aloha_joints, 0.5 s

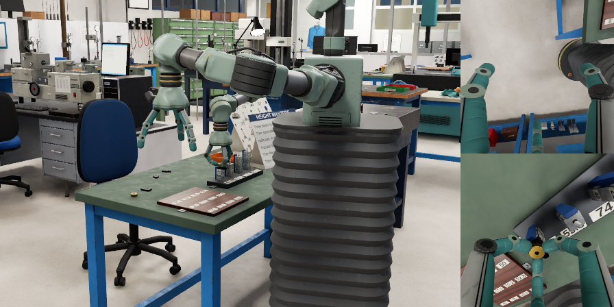R joints 79 52 -101 104 -127 87 27, 465 -291 66, 0 0 -100, -100 -3 0, 20, tips 0 -18 131, 15 8 131, -15 9 131. L joints 114 71 -101 106 -122 122 -97, 424 419 304, 0 0 -100, 0 -100 0, 142, tips 0 82 147, 71 -41 147, -71 -41 147. Torso joints 430. Base. Camera -40 1744 582, 22 -95 -22, -97 -22 1
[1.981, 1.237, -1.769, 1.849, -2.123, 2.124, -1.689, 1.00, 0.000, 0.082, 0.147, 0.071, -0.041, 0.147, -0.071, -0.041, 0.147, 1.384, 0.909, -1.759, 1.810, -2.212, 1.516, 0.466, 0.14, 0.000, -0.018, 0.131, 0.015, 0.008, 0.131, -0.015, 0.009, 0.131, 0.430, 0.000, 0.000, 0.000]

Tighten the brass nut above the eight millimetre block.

[1.977, 1.237, -1.769, 1.849, -2.123, 2.120, -1.688, 1.00, 0.000, 0.082, 0.147, 0.071, -0.041, 0.147, -0.071, -0.041, 0.147, 1.226, 0.915, -1.533, 1.809, -2.332, 1.662, 1.746, 0.03, 0.000, -0.014, 0.128, 0.007, 0.005, 0.127, -0.009, 0.004, 0.126, 0.431, 0.000, 0.000, 0.000]
